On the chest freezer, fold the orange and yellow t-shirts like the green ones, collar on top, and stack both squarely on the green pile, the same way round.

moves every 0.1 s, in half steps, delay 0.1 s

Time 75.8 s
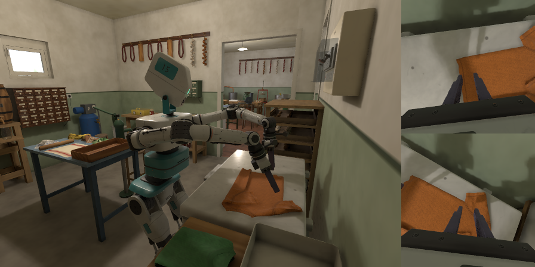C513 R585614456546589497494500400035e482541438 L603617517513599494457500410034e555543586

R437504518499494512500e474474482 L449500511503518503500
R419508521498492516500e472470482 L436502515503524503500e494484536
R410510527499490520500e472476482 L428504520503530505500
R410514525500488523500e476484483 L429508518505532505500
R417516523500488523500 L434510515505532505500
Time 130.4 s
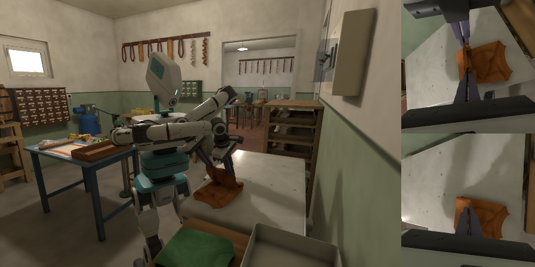C513 R537601469527592529444539427005e444545443 L513600488554584503443539428004e537512518

hold
hold
hold
R490512485503500497500 L489512487503500497500
R479524471505500495500 L479524471505500495500
R474530466508500494500 L474530466508500494500
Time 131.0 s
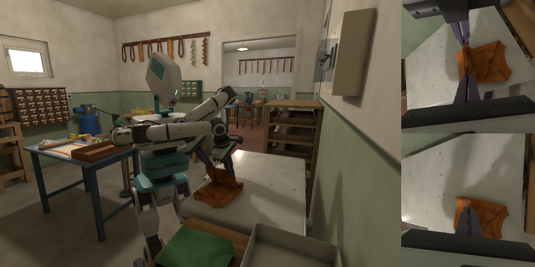C513 R535603467528591530444541428005e440547439 L512602486555583505444541428004e533514513

R477530471508500494500 L477530471508500494500
R480532476508500494500 L480532476507502496500
R480534476508500494500 L480532476505502495500
R482534476507500496500 L482534476505500495500
R483534479507500496500 L483534479505500495500
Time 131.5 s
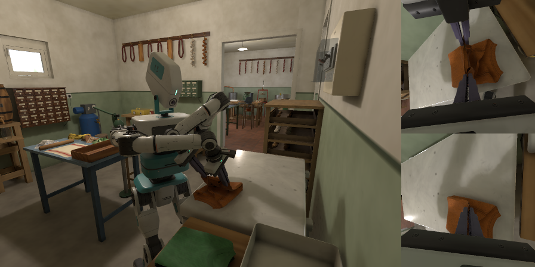C513 R530611460533587536446549431005e432554433 L506610479559580510446549431004e524520503

R488534484507500496500 L488534484505500495500
R490530485505500495500 L489532487505500495500
R491528487505500495500 L491528487505500495500
R492526492505500497500 L492524490505502497500
R494520492503500497500 L494522492503502497500
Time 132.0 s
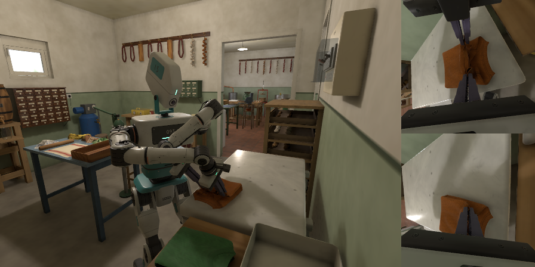C513 R526620455537583541449555434005e426562430 L502619474563576515449556434004e515528495

R495518495503500497500 L495518495502500499500
R497514495 L495514496502500499500
R499512496502500499500 L497512497
R499506498 L499508498
R498504499
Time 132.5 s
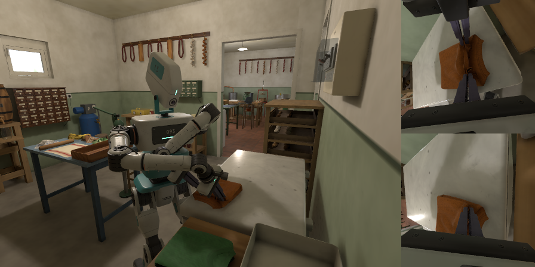C513 R525625454539581544450558436005e424566429 L501624473565574517450558436004e512532493

L500502500
hold
L500500500502500499500
hold
L500500500500500500500
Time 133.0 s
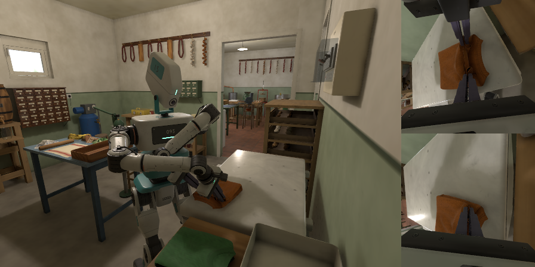C513 R525625454539581544450558436005e423567429 L501624472565574517450559436004e511533492

hold
hold
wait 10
R499502498 L500502500
R499504498 L499504498e505514495
R497504497 L497506497e510520494
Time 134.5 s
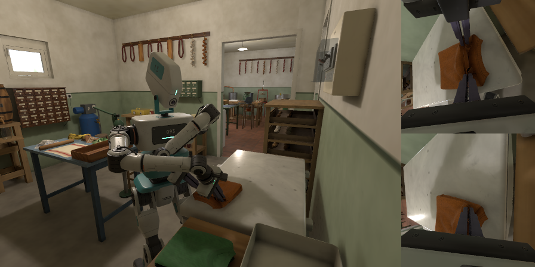C513 R525625453539581544450558436005e423567429 L501624472565574517450559436004e512533492

R499504498500500500511 L499504498500500500513e510518494
R501500502 L501498502
R506494508500500500516 L507494506500500500518
L507494506
R503496503500500500521 L503496505500500500504
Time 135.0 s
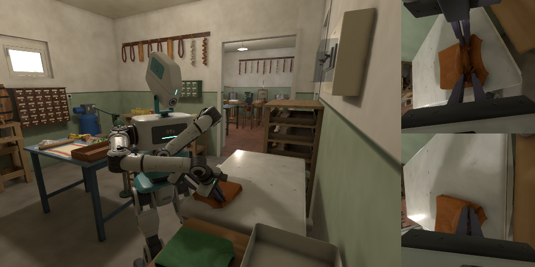C513 R525625454539581544450558436005e424567429 L501624473565574517450559436022e514536492

R503496503 L501496502
R501496502
R494496492 L494498492
R486496482 L486498482
R483496479495500503500 L481496478495500503500
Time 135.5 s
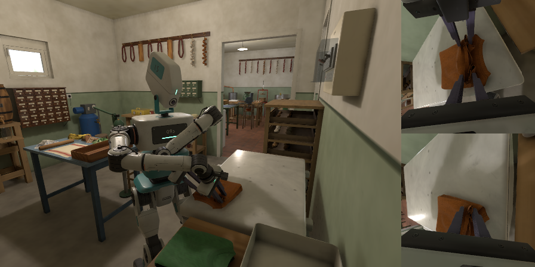C513 R525624454539581544450558436026e424566429 L501623473565574517450559436026e514535492

R483494479490500508503 L483492479490500508503
R484490481487500509500 L486490482487500511500
R486490482487500511500 L486490482487500511500
R488488482489500511500 L486488484487500509500
R488486484489500511500 L490484485487500509500
